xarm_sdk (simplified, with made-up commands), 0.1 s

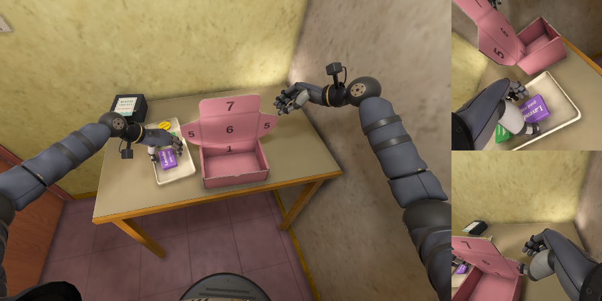R 638 -136 1010, -12 72 -69, 99 15 -1, 23, tips 15 28 124, 21 66 125, 4 65 125, -12 66 121, -28 68 109. L 549 243 835, 1 -3 -100, -44 90 -3, 67, tips 15 -6 124, 21 -88 125, 4 -88 126, -13 -88 122, -27 -86 110. Base. Head 3 52. Camera 125 5 1442, 61 4 -79, 6 -100 0
right.set_servo_cartesian([638.4, -136.4, 1010.0, -179.0, -46.7, 98.2])
right.set_gripper_position(200)
right.move_thumb(14.8, 27.9, 124.1)
right.move_index(21.0, 65.7, 125.1)
right.move_middle(4.1, 65.3, 125.2)
right.move_ring(-12.0, 66.4, 121.2)
right.move_little(-27.9, 68.2, 108.9)
left.set_servo_cartesian([549.2, 243.1, 835.5, -178.4, -0.2, -154.0])
left.set_gripper_position(595)
left.move_thumb(15.0, -5.7, 124.3)
left.move_index(21.0, -87.9, 125.3)
left.move_middle(4.3, -87.8, 125.5)
left.move_ring(-12.7, -88.4, 122.0)
left.move_little(-26.5, -86.4, 109.9)
base.move(0.0, 0.0, 0.0)
head.move(3.5, 52.5)

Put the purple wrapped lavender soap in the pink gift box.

right.set_servo_cartesian([638.1, -136.5, 1010.0, -179.0, -46.6, 98.1])
right.set_gripper_position(202)
right.move_thumb(14.9, 27.5, 123.9)
right.move_index(21.1, 65.6, 125.1)
right.move_middle(4.1, 65.2, 125.2)
right.move_ring(-12.0, 66.0, 121.2)
right.move_little(-27.9, 68.1, 108.9)
left.set_servo_cartesian([549.5, 243.0, 823.5, -178.4, -0.1, -154.0])
left.set_gripper_position(594)
left.move_thumb(15.1, -6.2, 124.1)
left.move_index(21.2, -88.0, 125.2)
left.move_middle(4.4, -88.0, 125.6)
left.move_ring(-12.7, -88.6, 122.0)
left.move_little(-27.3, -90.0, 108.5)
